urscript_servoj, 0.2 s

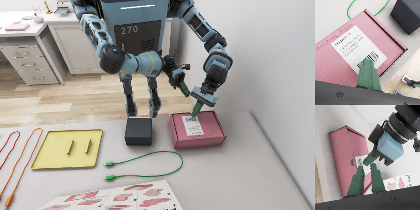R joints 86 -7 -112 89 -5 -90 25, 492 136 141, 95 15 -26, 27 -5 96, 14. L joints 68 30 -55 80 71 -65 -33, 598 126 104, 28 -51 -82, -91 -40 -6, 0. Torso joints 483. Base. Camera 993 -199 693, -63 23 -74, 32 95 1
servoj([1.4962, -0.1271, -1.9551, 1.5592, -0.0860, -1.5672, 0.4288]) # right
rq_move(222) # right
servoj([1.1909, 0.5251, -0.9524, 1.3883, 1.2414, -1.1263, -0.5678]) # left
rq_move(255) # left
set_torso([0.483])
set_base([0.000, 0.000, 0.0000])

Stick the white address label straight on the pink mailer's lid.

servoj([1.5094, -0.1183, -1.9211, 1.6052, -0.0508, -1.5907, 0.4069]) # right
rq_move(129) # right
servoj([1.2136, 0.5452, -0.9349, 1.3887, 1.2751, -1.1593, -0.5928]) # left
rq_move(162) # left
set_base([0.000, 0.000, 0.0001])
